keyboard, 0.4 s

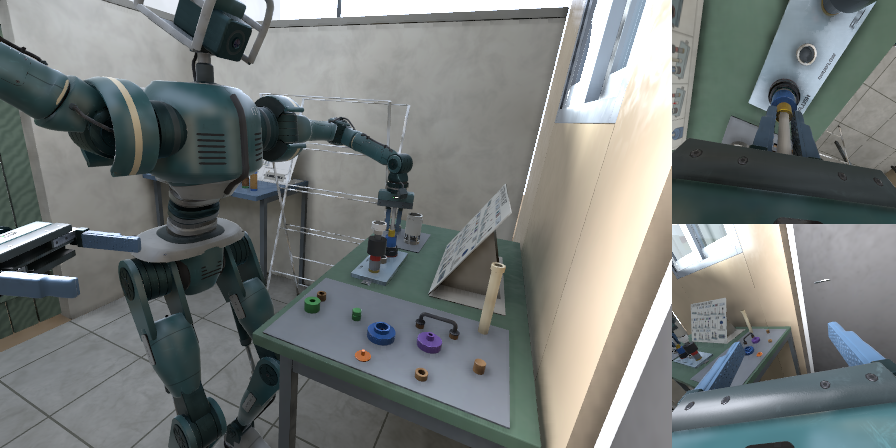R -270 194 379, 100 4 0, 0 0 -100, 110. L 209 353 1067, 0 100 -2, -98 1 21, 21. Base. Camera 458, 2 31 95, 100 -7 0

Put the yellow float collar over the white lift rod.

L> z13
